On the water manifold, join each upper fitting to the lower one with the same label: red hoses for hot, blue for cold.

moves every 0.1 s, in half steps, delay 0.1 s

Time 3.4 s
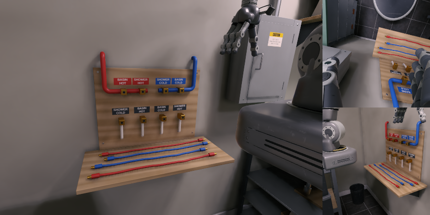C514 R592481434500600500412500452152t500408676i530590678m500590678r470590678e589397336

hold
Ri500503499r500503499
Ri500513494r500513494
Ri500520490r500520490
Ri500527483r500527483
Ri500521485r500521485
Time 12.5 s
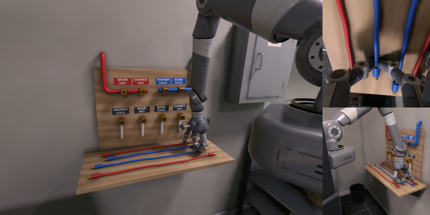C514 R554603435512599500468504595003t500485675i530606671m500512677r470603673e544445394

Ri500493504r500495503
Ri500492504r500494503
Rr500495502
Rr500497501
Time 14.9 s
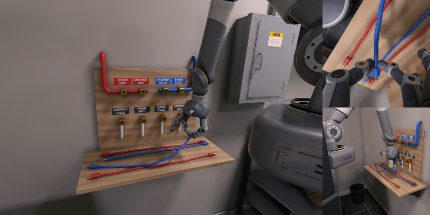C514 R540578425494598517417485554003t500485675i530594676m500512677r470594676e559420378

R465480499501464510500
R463480500501464510500
R463480500501466510500
R463480503501466510500
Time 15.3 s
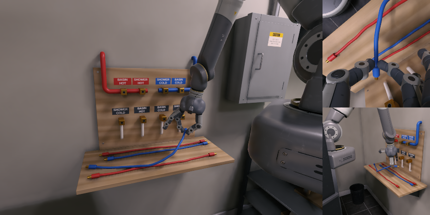C514 R532573425483597514407479529003t500485675i530594676m500512677r470594676e570418379

R463482503501464510500
R463482503501464510500
R463482503501464510500
R463482503499466508500
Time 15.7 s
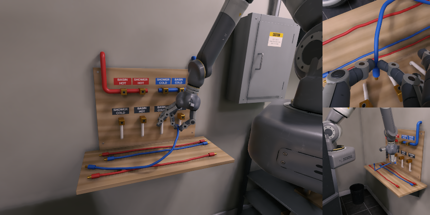C514 R524569425473596509404473503003t500485675i530594676m500512677r470594676e580419382

R467484507499470508500
R469486510499476508500
R476490512500482506500
R483494511498488504500
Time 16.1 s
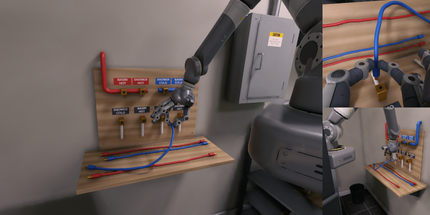C514 R516565427467594503407467483003t500485675i530594676m500512677r470594676e588423386

R488496510500492503500t500526486i500499501m500462477r500499501
R494498508t500521490i500495502m500469483r500495502
R498500504t500516493i500494503m500476489r500494502
Rt500514494i500498501m500480491r500498501
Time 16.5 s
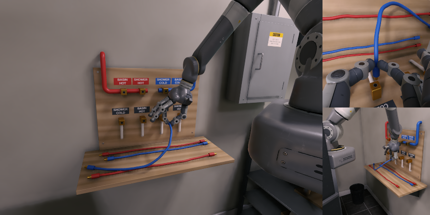C514 R514565429465594501409466478003t500485675i530591677m500512677r470591678e590425389

Ri500502499r500502499
Rt500514494i500503498r500503499
Ri500503499r500503499
R499498508501500502500
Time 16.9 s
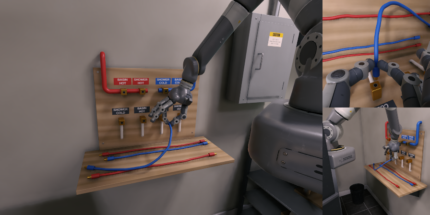C514 R514565429465594501409466478004t500485675i530592677m500512677r470592677e590425389

R499498517i500502499
R497500521503502500500
R497500521503502500500r500501500
R496502517503500500500
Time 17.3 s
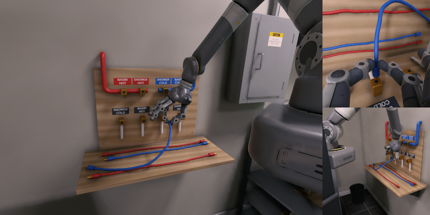C514 R514565433465593503409466478004t500485675i530594676m500512677r470594677e590426390

R496504511
R495504510
R495502510
R496500508
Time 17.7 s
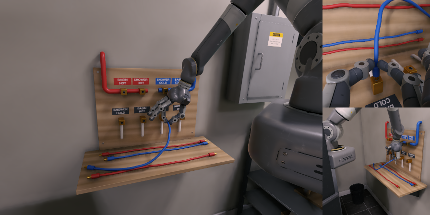C514 R513565435464593503409466478004t500485675i530594676m500512677r470595677e589428391

R499500508
R499498508
R500498506t500517492m500475488
Rt500520491m500471485
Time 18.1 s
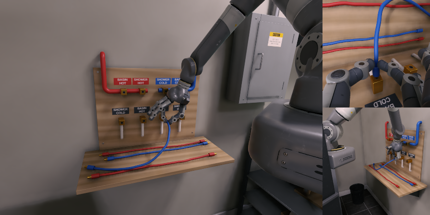C514 R512565436465593503409466478004t500485675i530594676m500512677r470595677e589428392

Rt500523488m500467481
Rt500526487m500463478
Rt500530483m500457472
R498498510
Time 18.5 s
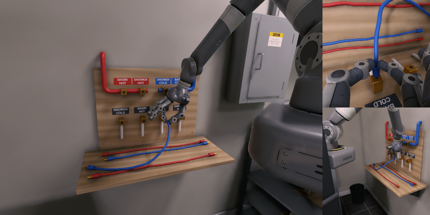C514 R512565436465593503409466478003t500485675i530594676m500512677r470595677e589428392

R496498517
R494498524
R494500526
R495498531
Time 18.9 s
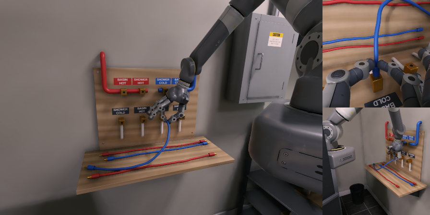C514 R512565438465594502409466478003t500485675i530594676m500512677r470595677e589429392

R494498536
R493498535
hold
hold
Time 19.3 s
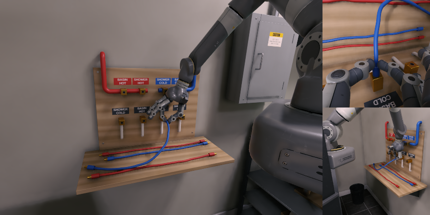C514 R511565439465594501409466478003t500485675i530594676m500512677r470595677e588431394

hold
hold
hold
hold
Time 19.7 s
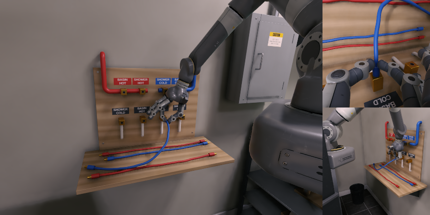C514 R511565439465594501409466478003t500485675i530594676m500512677r470595677e588431394

R498498520
R500498513
R501498504
R503498497
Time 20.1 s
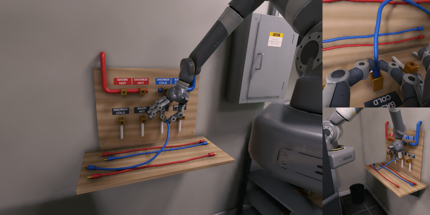C514 R512565439465594502409466478003t500485675i530594676m500512677r470595677e588430393

R503498495
R502498493
R502498493
hold
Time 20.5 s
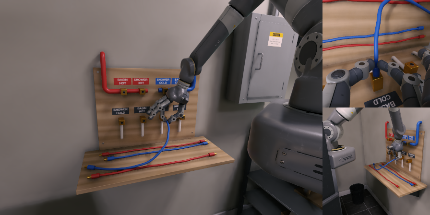C514 R512565439464593504409466478003t500485675i530594676m500512677r470595677e588429392

hold
hold
Rt500527486i500503499m500461476r500503498
R502498496t500514493i500515493m500477489r500514492
Rt500500499i500520488m500498499r500523486
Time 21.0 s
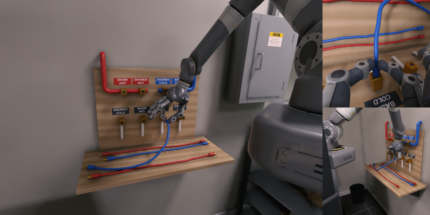C514 R512565439464593504409466478003t500485675i530595676m500512677r470595676e588429392

Rt500495501i500520487m500506501r500521486
Rt500495500i500516489m500507501r500516489
Rt500495500i500512491m500507501r500510492
R503496500t500497500m500502500
